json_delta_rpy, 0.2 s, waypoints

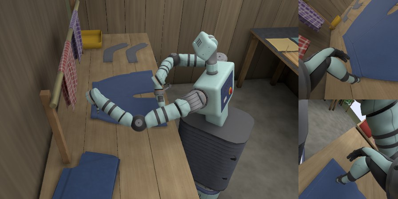R 278 235 888, 0 -1 -100, -63 77 0, 63, tips 13 1 105, 18 77 106, 3 77 105. L 637 420 887, 0 -1 -100, -78 63 0, 59, tips 13 -4 105, 18 -76 106, 4 -75 105. Base. Camera -168 1179 1893, 37 -66 -66, -85 -52 4

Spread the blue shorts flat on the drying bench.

{"right": {"position": {"x": -0.9, "y": -0.3, "z": -16.2}, "rotation": {"roll": 0.0, "pitch": -0.1, "yaw": 0.0}, "grip": 0.67, "thumb": {"thumb_x": 0.0, "thumb_y": 3.0, "thumb_z": 0.0}, "index": {"index_x": 0.0, "index_y": -1.0, "index_z": 0.0}, "middle": {"middle_x": 0.0, "middle_y": -1.0, "middle_z": 0.0}}, "left": {"position": {"x": 8.9, "y": -3.5, "z": -16.8}, "rotation": {"roll": -0.1, "pitch": 0.1, "yaw": -2.0}, "thumb": {"thumb_x": 0.1, "thumb_y": 0.3, "thumb_z": 0.0}, "index": {"index_x": 0.0, "index_y": -0.2, "index_z": 0.0}, "middle": {"middle_x": 0.0, "middle_y": -0.2, "middle_z": 0.5}}, "base": {"forward": 0.0, "left": -0.1, "turn_left": 0.0}}
